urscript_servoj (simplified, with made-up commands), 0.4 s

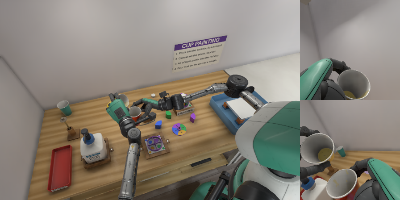R joints 101 33 -88 101 39 -41 127, 630 78 216, 23 84 -50, 97 -25 1, 53, tips 15 11 124, 24 80 125, 6 78 125, -10 43 55, -22 42 51. L joints 112 56 -96 108 4 -34 111, 682 119 304, 71 -44 -55, -64 -8 -77, 52, tips 15 -12 124, 24 -78 125, 7 -79 125, -10 -43 56, -22 -42 50. Torso joints 180. Base. Camera 220 387 848, 48 -49 -72, -73 -68 -3
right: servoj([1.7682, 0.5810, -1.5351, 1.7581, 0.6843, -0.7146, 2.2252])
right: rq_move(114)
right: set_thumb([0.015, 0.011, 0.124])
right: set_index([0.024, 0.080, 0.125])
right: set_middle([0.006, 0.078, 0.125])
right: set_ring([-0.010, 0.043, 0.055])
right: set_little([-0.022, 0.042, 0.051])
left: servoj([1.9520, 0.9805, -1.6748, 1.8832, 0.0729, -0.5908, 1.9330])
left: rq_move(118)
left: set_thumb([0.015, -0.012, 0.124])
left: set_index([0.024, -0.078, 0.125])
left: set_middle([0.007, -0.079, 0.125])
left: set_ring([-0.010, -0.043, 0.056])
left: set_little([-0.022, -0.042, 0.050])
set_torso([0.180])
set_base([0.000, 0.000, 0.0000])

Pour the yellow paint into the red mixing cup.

right: servoj([1.7764, 0.5826, -1.5321, 1.7627, 0.6908, -0.7201, 2.2227])
right: rq_move(154)
right: set_thumb([0.016, 0.020, 0.123])
right: set_index([0.024, 0.076, 0.125])
right: set_middle([0.006, 0.073, 0.123])
right: set_ring([-0.011, 0.044, 0.055])
right: set_little([-0.021, 0.042, 0.051])
left: servoj([2.1418, 0.9223, -1.8444, 1.6878, 0.7219, -0.4853, 1.7788])
left: rq_move(157)
left: set_thumb([0.016, -0.021, 0.123])
left: set_index([0.024, -0.074, 0.125])
left: set_middle([0.006, -0.073, 0.124])
left: set_little([-0.021, -0.042, 0.050])
set_torso([0.177])
set_base([0.000, 0.000, -0.0003])
